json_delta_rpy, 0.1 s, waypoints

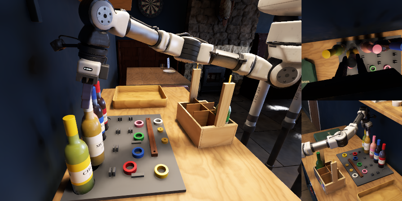R 935 66 249, 25 1 -97, 5 -100 1, 25. Base. Camera 829 481 427, -17 -90 -40, -98 18 2

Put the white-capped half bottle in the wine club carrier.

{"arm": {"position": {"x": -51.0, "y": -1.0, "z": 20.0}, "rotation": {"roll": 0.2, "pitch": 0.1, "yaw": 0.4}, "grip": 0.00}, "base": {"forward": 0.0, "left": 0.2, "turn_left": 0.0}}
